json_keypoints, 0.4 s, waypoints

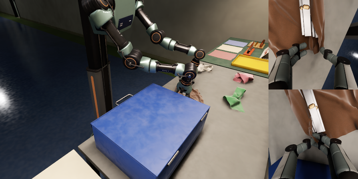R 534 -95 865, -9 23 -97, 96 -23 -14, 0, tips 0 -2 141, 12 6 145, -12 1 143. L 538 105 871, -27 -20 -94, -96 3 27, 35, tips 0 26 145, 12 -26 147, -12 -25 147. Base. Camera 541 -968 1458, -29 79 -54, 94 35 0
{"right": {"points": [545.1, -123.4, 981.1, 524.9, -93.2, 866.3, 544.1, -97.7, 863.4], "thumb": [0.0, -1.9, 141.1], "index": [11.5, 5.6, 144.5], "middle": [-11.5, 1.1, 143.0]}, "left": {"points": [571.1, 129.1, 984.1, 512.1, 105.6, 878.7, 564.8, 103.9, 863.8], "thumb": [0.0, 26.4, 145.4], "index": [11.5, -25.6, 146.6], "middle": [-11.5, -25.2, 146.6]}, "base": [0.0, 0.0, 0.000]}

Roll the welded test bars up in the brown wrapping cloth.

{"right": {"points": [548.6, -123.6, 985.8, 528.3, -93.4, 871.0, 547.5, -97.9, 868.2], "thumb": [0.0, 17.7, 128.2], "index": [11.5, -14.4, 134.5], "middle": [-11.5, -13.5, 134.9]}, "left": {"points": [572.5, 128.2, 983.8, 512.3, 105.3, 878.9, 564.9, 103.7, 863.4], "thumb": [0.0, 26.6, 145.3], "index": [11.5, -25.7, 146.5], "middle": [-11.5, -25.4, 146.5]}, "base": [0.7, -0.1, 0.000]}
